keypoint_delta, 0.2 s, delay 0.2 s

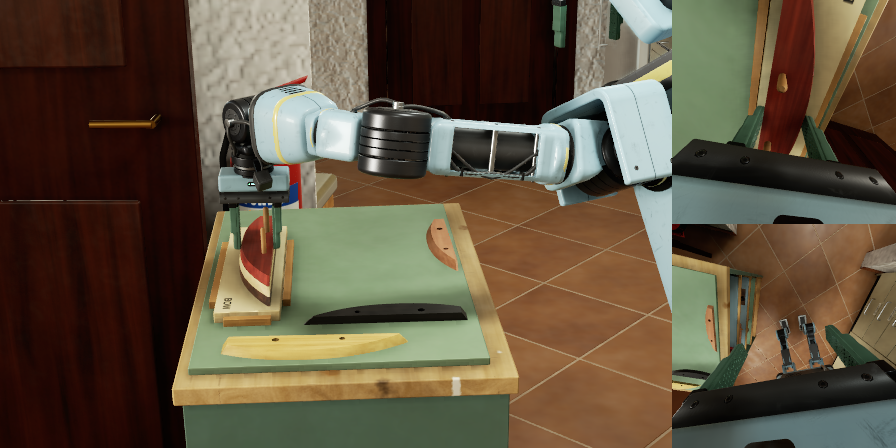R 436 404 1992, 0 100 0, 90 0 44, 110. L -152 666 1711, -2 100 2, -100 -2 -1, 53. Base. Camera 737, -1 35 94, 100 3 0

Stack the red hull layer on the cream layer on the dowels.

L500500500485500500515500500 B500500500
